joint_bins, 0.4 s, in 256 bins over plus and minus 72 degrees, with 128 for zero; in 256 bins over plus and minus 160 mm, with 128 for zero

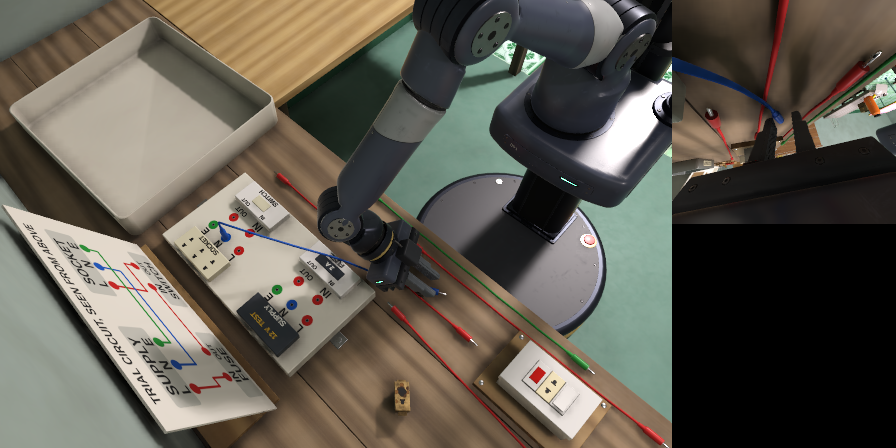R joints 14 66 75 34 75 30, 484 21 20, -31 64 -71, -90 -44 0, 23. Torso joints 527. Camera 827 196 853, -33 -39 -86, -70 71 -6

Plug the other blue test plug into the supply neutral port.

128 129 128 128 127 127 1 128
